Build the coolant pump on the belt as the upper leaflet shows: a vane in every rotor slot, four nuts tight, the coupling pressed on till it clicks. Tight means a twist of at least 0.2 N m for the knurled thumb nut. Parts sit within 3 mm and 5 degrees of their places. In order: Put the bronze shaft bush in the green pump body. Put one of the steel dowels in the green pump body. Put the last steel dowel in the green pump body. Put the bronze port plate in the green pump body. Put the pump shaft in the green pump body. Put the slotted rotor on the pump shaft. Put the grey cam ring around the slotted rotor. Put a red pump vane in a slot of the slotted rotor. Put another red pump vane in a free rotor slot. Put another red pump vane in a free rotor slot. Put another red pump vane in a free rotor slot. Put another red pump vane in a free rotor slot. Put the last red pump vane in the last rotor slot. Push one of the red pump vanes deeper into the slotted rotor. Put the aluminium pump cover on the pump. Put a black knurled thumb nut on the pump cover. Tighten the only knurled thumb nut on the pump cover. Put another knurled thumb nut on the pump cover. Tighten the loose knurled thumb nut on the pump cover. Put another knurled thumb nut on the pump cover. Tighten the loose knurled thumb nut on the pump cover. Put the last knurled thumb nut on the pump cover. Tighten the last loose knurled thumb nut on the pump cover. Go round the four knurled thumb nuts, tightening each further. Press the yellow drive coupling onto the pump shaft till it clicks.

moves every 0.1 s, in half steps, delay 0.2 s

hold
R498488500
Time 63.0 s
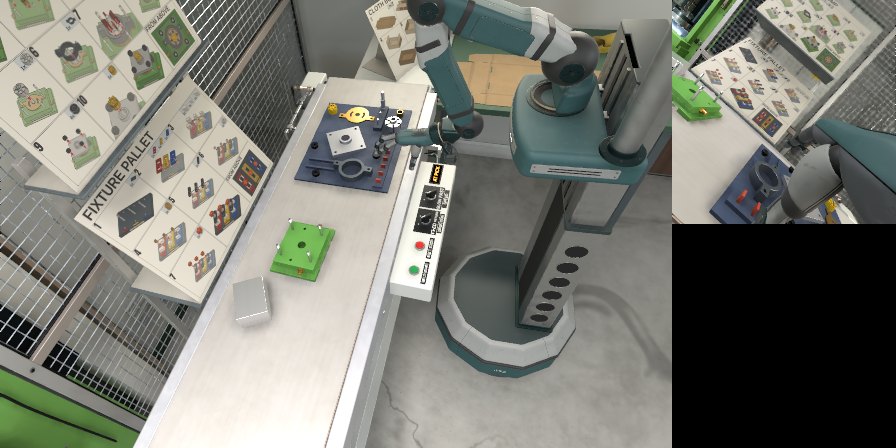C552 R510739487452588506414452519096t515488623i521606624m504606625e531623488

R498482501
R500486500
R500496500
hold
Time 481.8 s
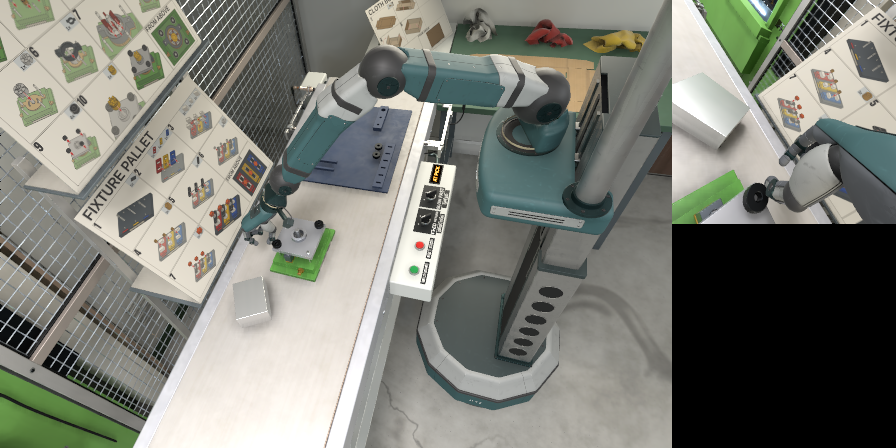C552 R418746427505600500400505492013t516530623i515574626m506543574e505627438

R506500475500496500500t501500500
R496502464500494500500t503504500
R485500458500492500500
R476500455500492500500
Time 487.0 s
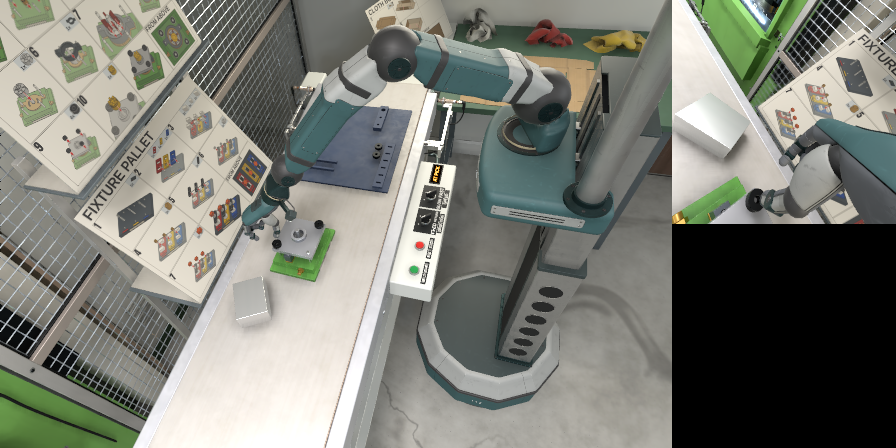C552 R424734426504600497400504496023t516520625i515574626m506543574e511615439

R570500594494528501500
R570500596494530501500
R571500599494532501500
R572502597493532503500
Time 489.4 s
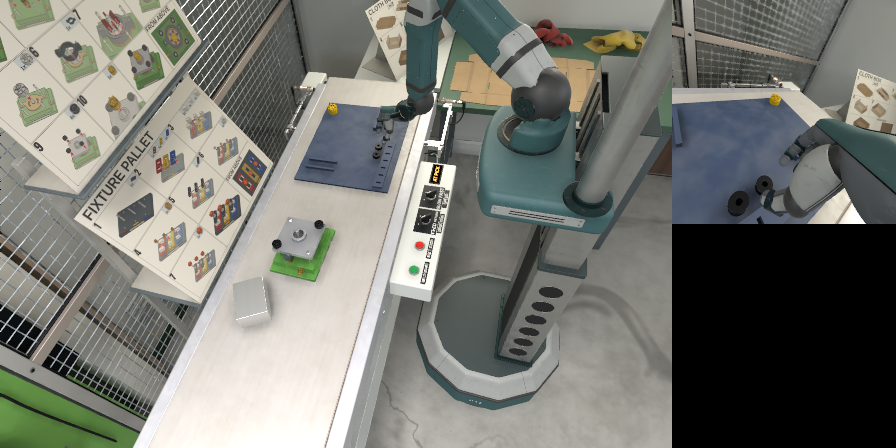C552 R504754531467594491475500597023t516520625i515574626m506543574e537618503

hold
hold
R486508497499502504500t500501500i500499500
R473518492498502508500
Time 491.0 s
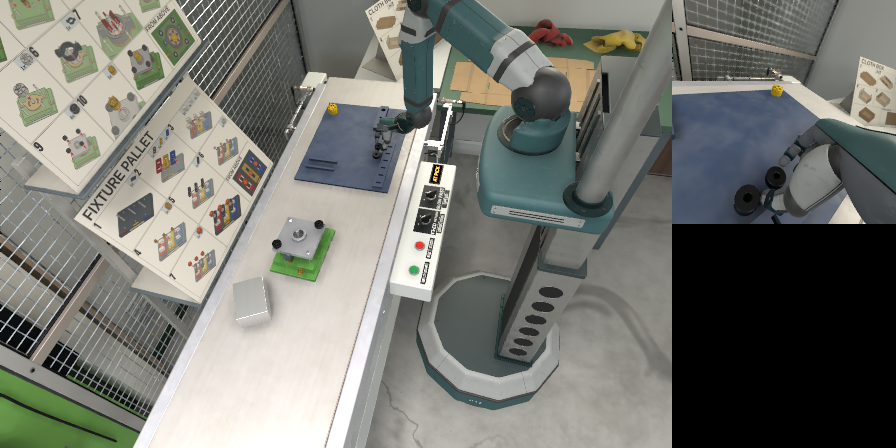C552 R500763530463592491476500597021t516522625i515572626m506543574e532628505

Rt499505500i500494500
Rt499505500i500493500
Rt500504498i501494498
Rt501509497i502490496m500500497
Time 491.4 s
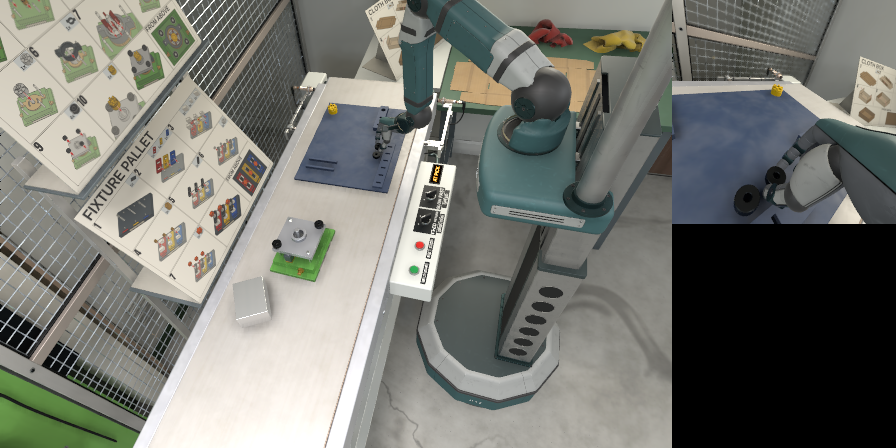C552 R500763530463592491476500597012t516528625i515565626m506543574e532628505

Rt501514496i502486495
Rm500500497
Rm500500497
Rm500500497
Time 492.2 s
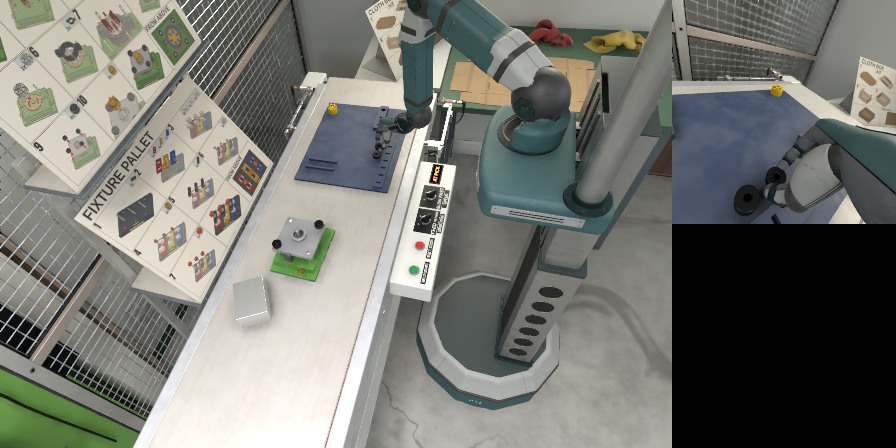C552 R500763530463592491476500597010t515528624i515563625m506544568e532628505

R487436468500492500500
R472430442500486500500t502514496m500500497
R462428425500480500500
R459430419498478500500
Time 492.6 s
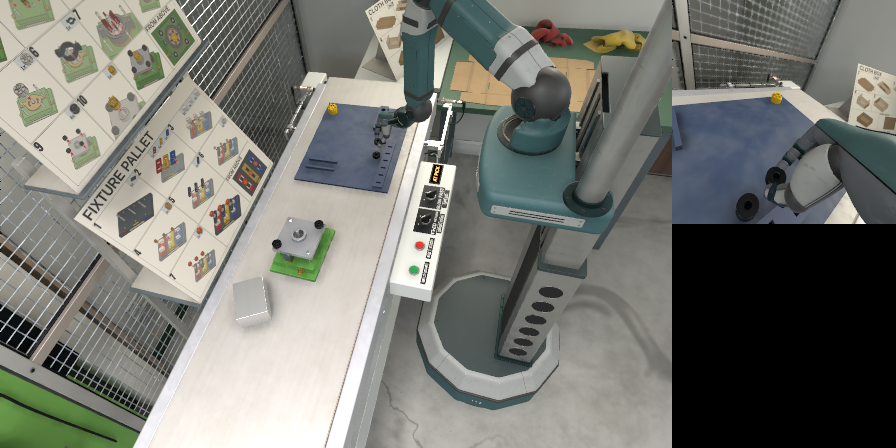C552 R499753526463592490473500596010t515528624i515563625m506544565e533616498

R457438412498476500500m500501499
R454448407498476500500
R449462400498474500500
R448474396500472500500
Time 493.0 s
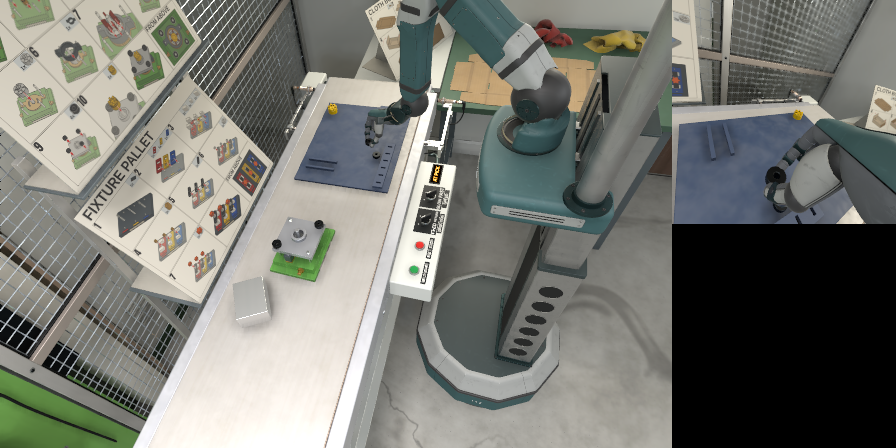C552 R491739509466593484458500591010t516529624i515563625m506544563e532604484

R447486393500470502500
R447496391500470502500
R445500391498470500500
R447500391498470500500
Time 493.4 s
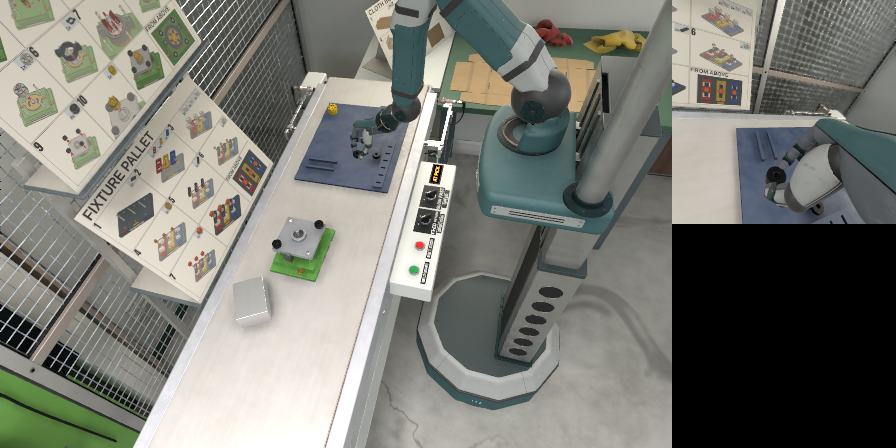C552 R482735491469593479443500582010t516529624i515563626m506545563e529600475

R447500391498472500500
R447500391500472502500
R447500391500472502500
R448500389500472500500
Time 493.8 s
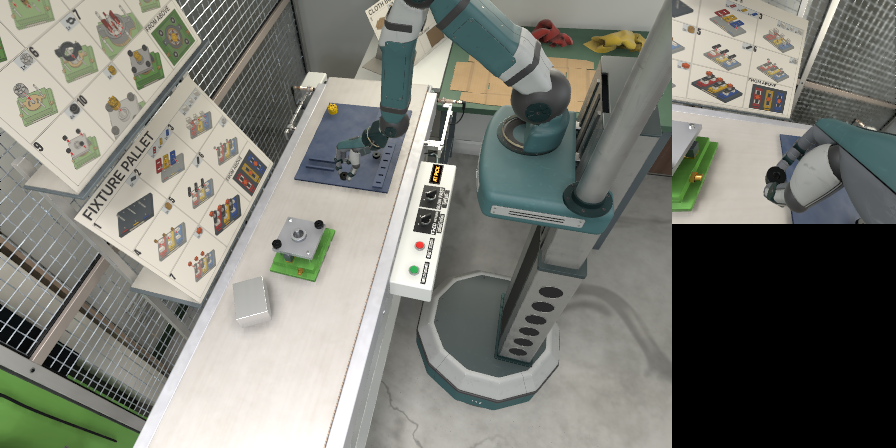C552 R471735467475593472426500567010t516529624i515563626m506545563e523601459

R448500389498474500500
R447500391498476501500
R449500392498476501500
R449500392500476500500
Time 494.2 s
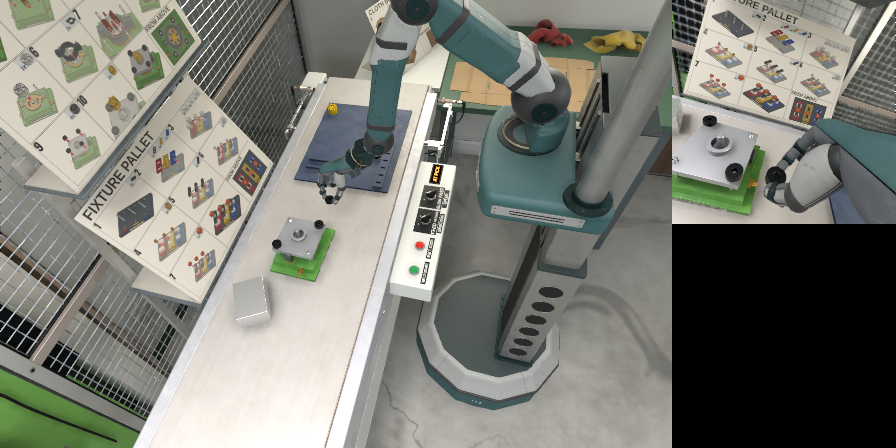C552 R461735445481593468414500551010t516529624i515563626m506545563e520603448

R449506392500478500500
R454512399500480502500
R469528429500486502500
R484540461
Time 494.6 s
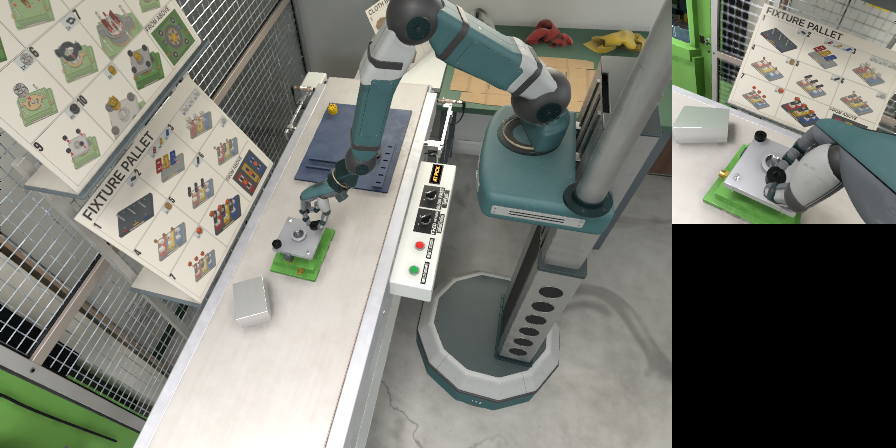C552 R451735424486593465407500537010t516529624i515563626m506545563e517607437

R495532486498498500500
hold
hold
hold
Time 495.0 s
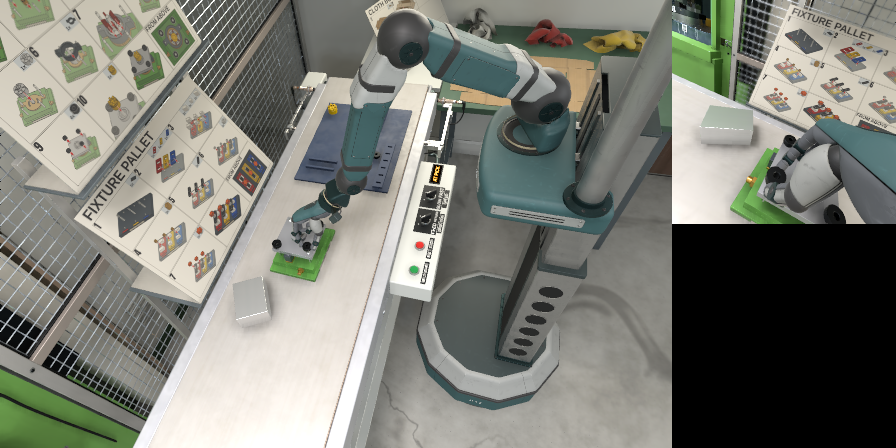C552 R447742417488592464405500532010t516529624i515563626m506545563e513612434

R498508500t500513496
R496516501
R498516501
R500508502
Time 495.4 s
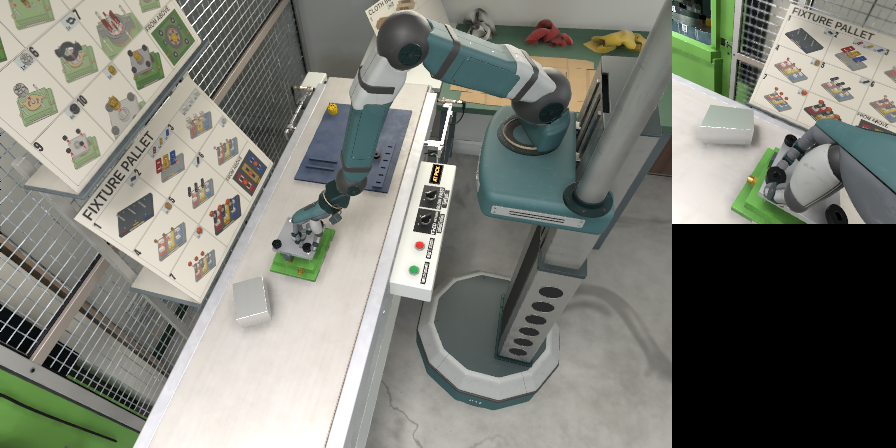C552 R447743416488592464405500532010t516529624i515563625m506545563e513614434

R500504500
hold
R500500500
hold
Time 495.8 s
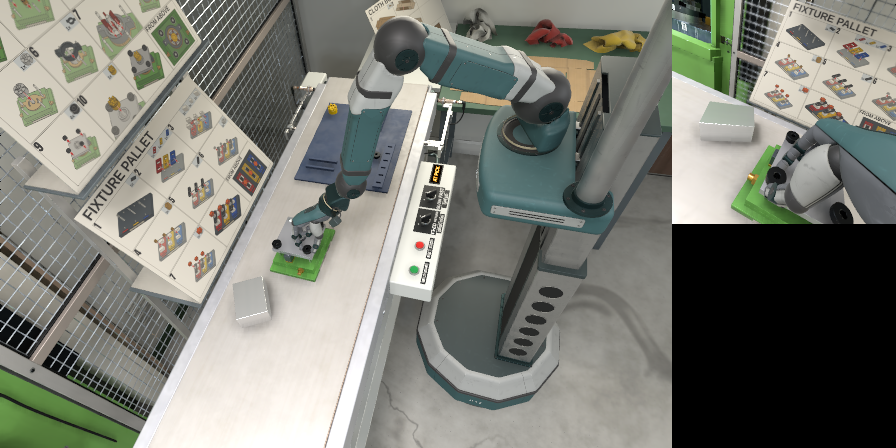C552 R447745416488592464405500532010t515529624i515563625m506545563e512615434

hold
R500502502
R500506500
hold
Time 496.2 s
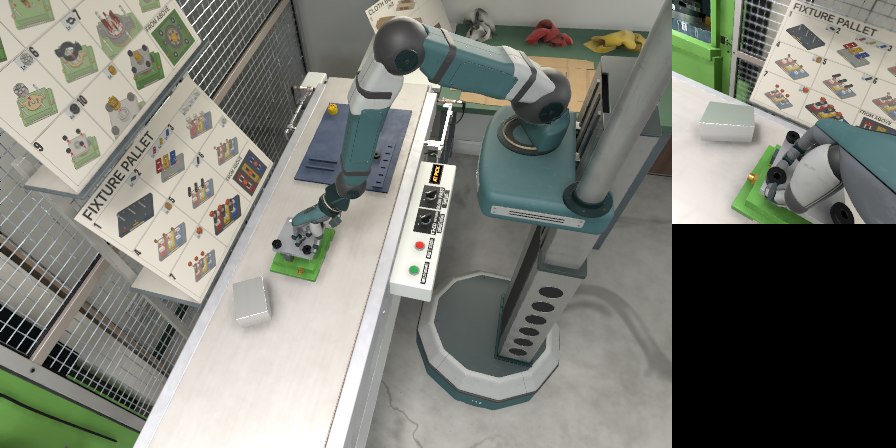C552 R447745416488592464405500532010t515529624i515563625m506545563e512615434

R502502500500500500500
hold
hold
Rt501510498i501490497
Rt500503499i500497499
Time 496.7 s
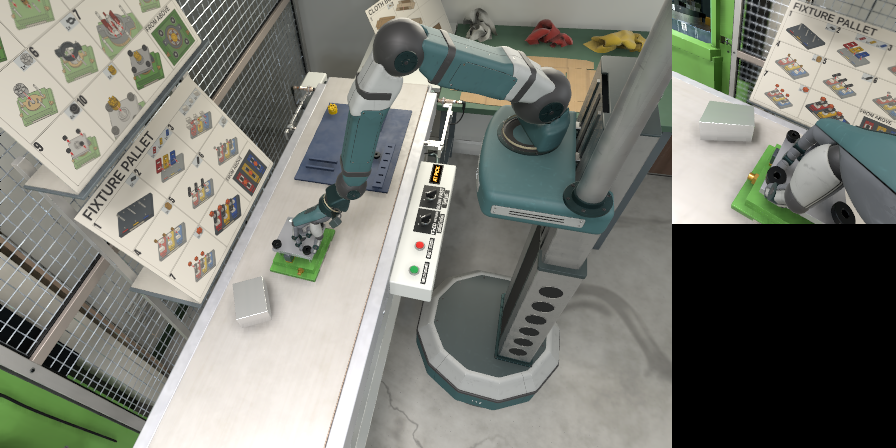C552 R447745417488592464405500532011t515528624i515564626m506545563e512615434

Rt500499500i500501500
Rt500497500i500503500
Rt500495500i500505500
Rt500490500i500510500m500499505
Rt500494500i500508500m500499506
Ri500504500m500500506
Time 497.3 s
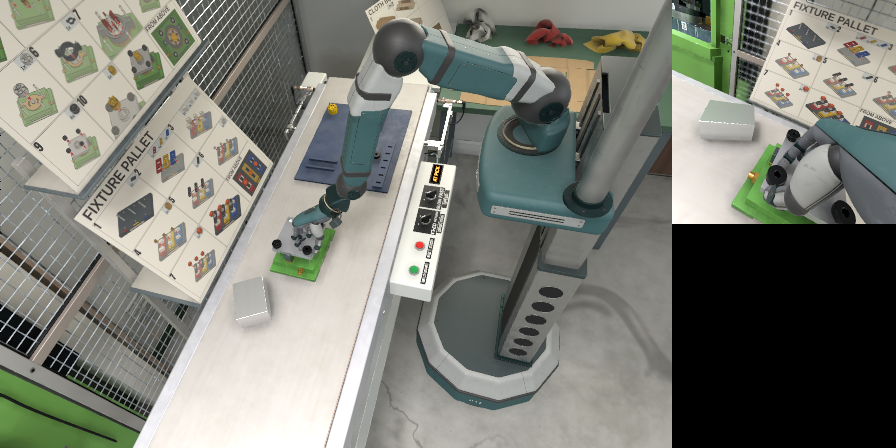C552 R447746417488592464405500532019t515523624i515570626m506544564e511615434

Rm500500506
Rm500500506
Ri500499500
R500498498504494499500
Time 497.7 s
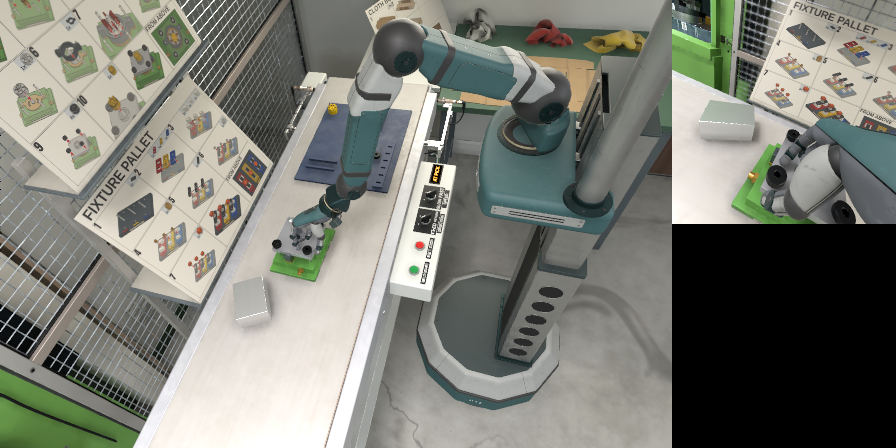C552 R447746417488592464405500532024t515520624i515574626m506544572e511615434

R499498498511488498500
R499498496515482499500
R501498494519478498500
R502498492521474499500
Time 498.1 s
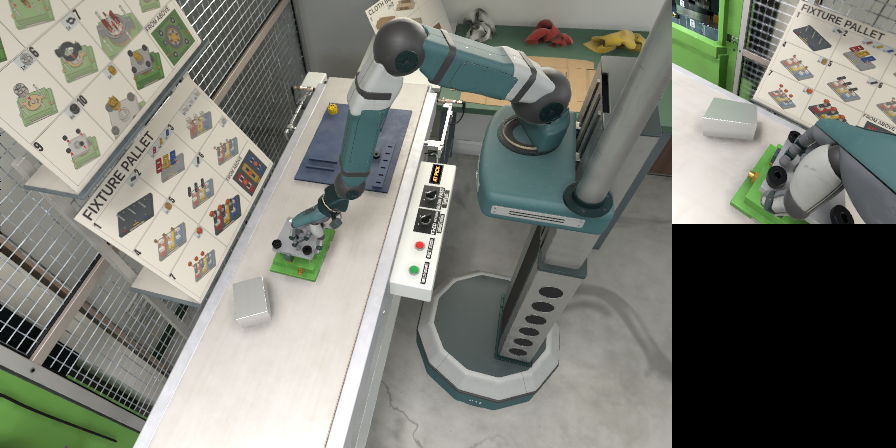C552 R447745416491595469403499525024t515520624i515574626m506544574e512615433

R502498492521472499500
R502498492522472501500
R502500490520472501500
R504500491520472503500
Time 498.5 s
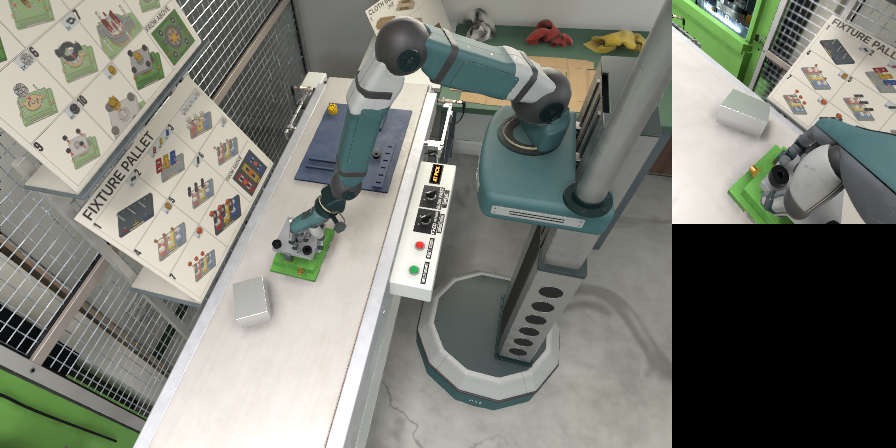C552 R448745415496598483400497505024t515520624i515574626m506544574e513614432

R504498493519472505500
R503498495518476504500
R503500497514482503500
R509500506
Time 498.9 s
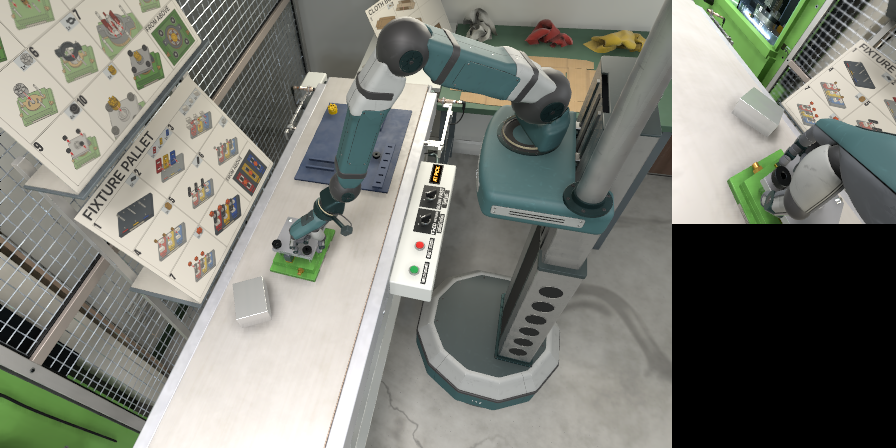C552 R448745414495600496401495486024t515520624i515574626m506544574e513613431

R516500518502500500500
R521498532500504500500
R526500539500508500500
R532502538i500493499
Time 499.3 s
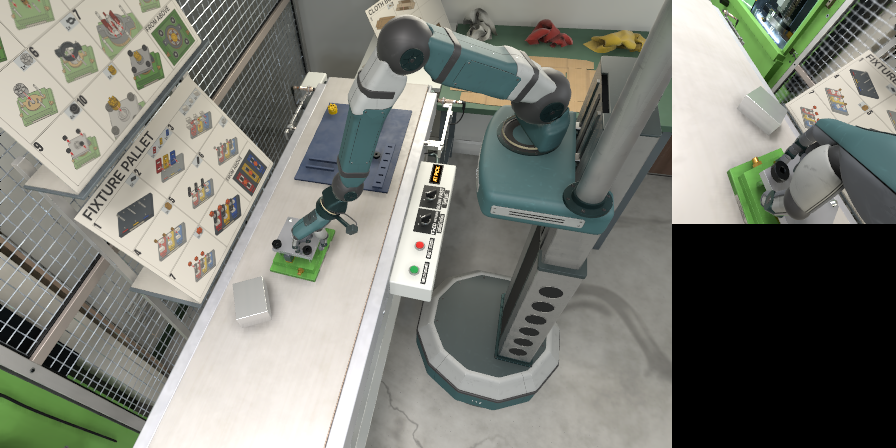C552 R451745417494600499402494483027t515520624i515579626m506544574e514612432

R535502527500504498500i501491499
R527500508i501494499
R518500494500498500500i500499500
R507500479500496500500i500501500
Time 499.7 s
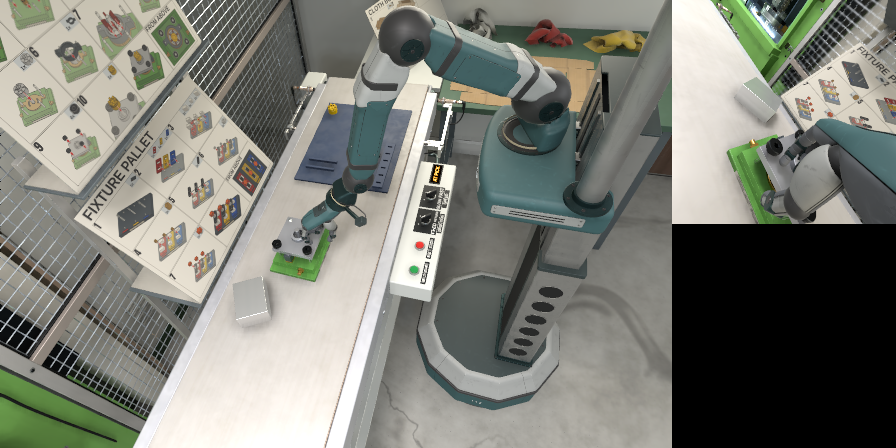C552 R457745423495600499401495486023t515520624i515572625m506544574e514610434

R496500466500494500500
R485500458500492500500i500501500
R477500456500492500500i500503501
R468502460500494500500i500508501
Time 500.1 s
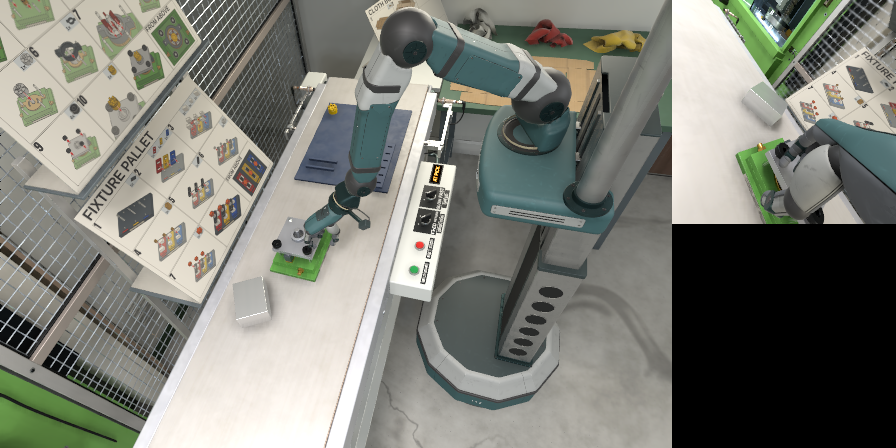C552 R457745418495600499402495483021t515520624i515569624m506544574e515610432

R464502469500496500500i499512502
R470502489i499511501
R482500508500502500500i499502500
R495498523500506502500i500498500
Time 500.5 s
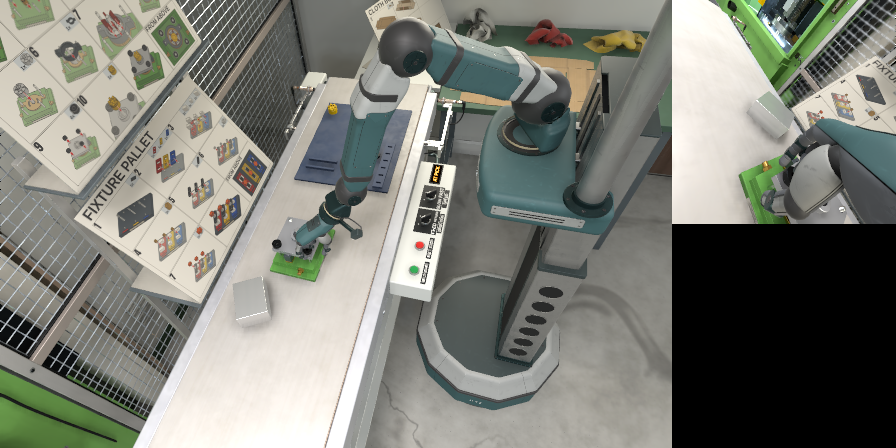C552 R451745411495600499402495479024t515520624i515575625m506544574e514612429

R502498533500508502500
R513500542500508500500
R524502545500508498500
R534502541500506500500i500494499
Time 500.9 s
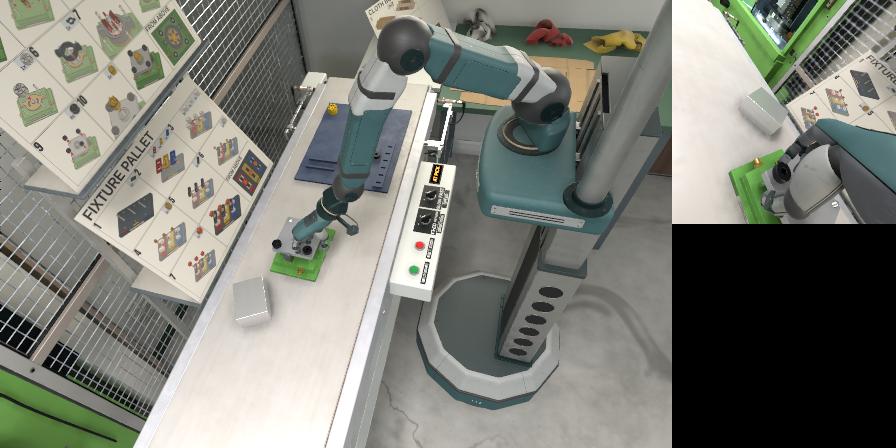C552 R450745417494600499402494483026t515520624i515579626m506544574e514612432

R534500529500504500500i500491499
R526500510i501493499
R518500494500498498500i500499500
R507500477500494500500
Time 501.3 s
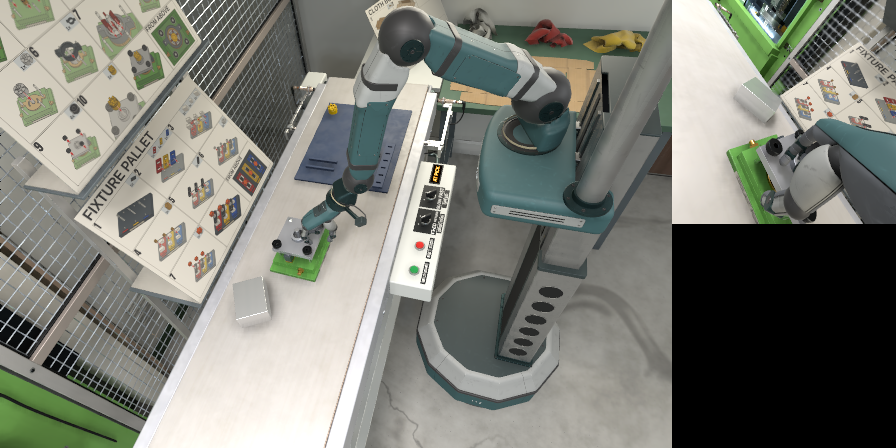C552 R457745423494600499401494487023t515520624i515572625m506544574e514611434

R498500467500492500500
R487500458500492500500i500501500
R476500455500492500500
R468502460500492500500i500507501
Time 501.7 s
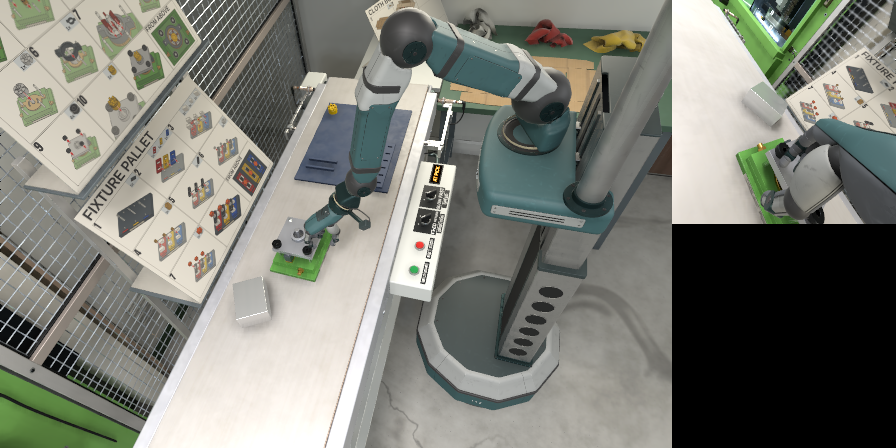C552 R457745417495600499402495482021t515520624i515567624m507544574e515611431

R464502471i499512502
R470502489i499511502
R482500506500502500500i500503500
R495498523500506500500i500499500
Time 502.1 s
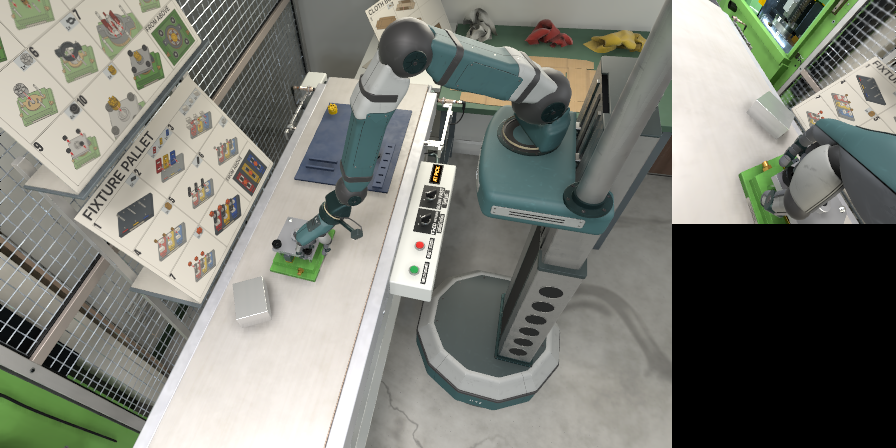C552 R451746411495600499402495479024t515520624i515575625m506544574e514613429

R502498535500508500500i500497500
R513500542500508500500i500498500
R524502545500508500500
R534502539500506500500i500494499
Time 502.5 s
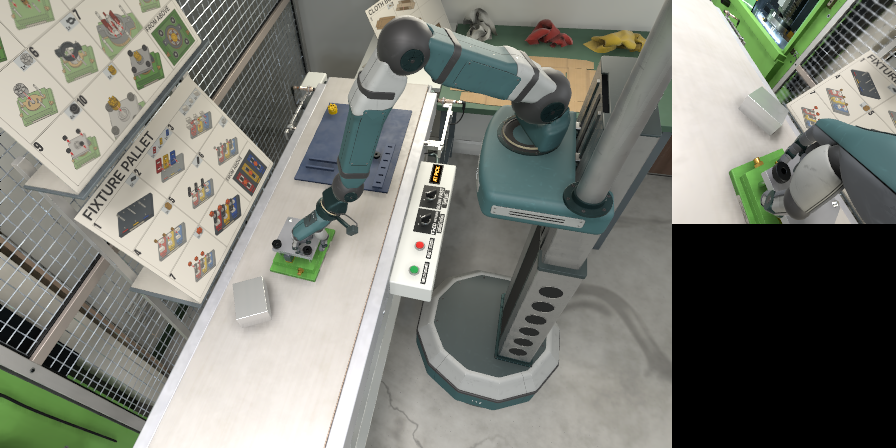C552 R450745417495600499402495483026t515520624i515579626m506544574e513612432

R536500529500504500500i500491499
R526500510i500493499
R518500494500498500500i500499500
R507500477500494500500
